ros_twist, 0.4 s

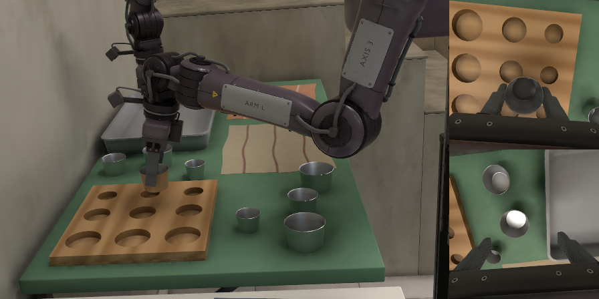R 560 -239 132, 0 0 -100, 0 -100 0, 110. L 522 35 90, 22 0 -98, 1 -100 0, 57. Base. Camera 272 1133 556, 9 -93 -36, -99 -7 -8

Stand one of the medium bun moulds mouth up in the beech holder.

right_twist: {linear: {x: 0.000, y: 0.000, z: 0.000}, angular: {x: 0.00, y: 0.00, z: 0.00}}
right_gripper: {position: 0.110}
left_twist: {linear: {x: 0.184, y: 0.047, z: 0.002}, angular: {x: 0.00, y: 0.00, z: 0.00}}
left_gripper: {position: 0.054}
cmd_vel: {linear: {x: 0.000, y: 0.000}, angular: {z: 0.000}}
